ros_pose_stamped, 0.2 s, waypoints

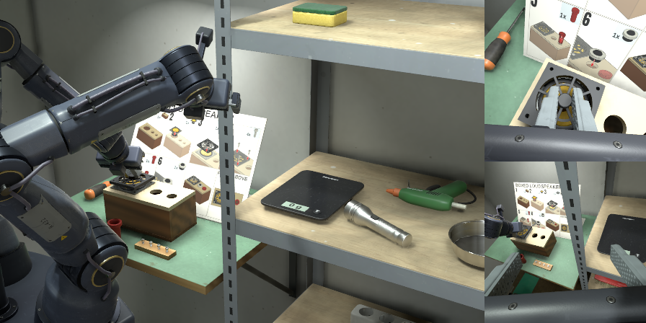R 298 -283 480, 72 48 -50, 51 -86 -9, 110. L 521 186 139, 60 29 -74, 44 -90 0, 16. Base. Camera -610 -1095 876, 72 57 -39, 62 -79 -2
right_pose: {position: {x: 0.2980, y: -0.2830, z: 0.4802}, orientation: {x: -0.840, y: -0.207, z: -0.471, w: 0.171}}
right_gripper: {position: 0.1100}
left_pose: {position: {x: 0.5212, y: 0.1864, z: 0.1391}, orientation: {x: -0.909, y: -0.212, z: -0.349, w: 0.079}}
left_gripper: {position: 0.0161}
base: {forward: 0.0000, left: 0.0000, turn_left: 0.000}

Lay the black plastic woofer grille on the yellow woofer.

left_pose: {position: {x: 0.5214, y: 0.1870, z: 0.1310}, orientation: {x: -0.909, y: -0.215, z: -0.348, w: 0.080}}
left_gripper: {position: 0.0069}
base: {forward: 0.0001, left: 0.0000, turn_left: 0.000}
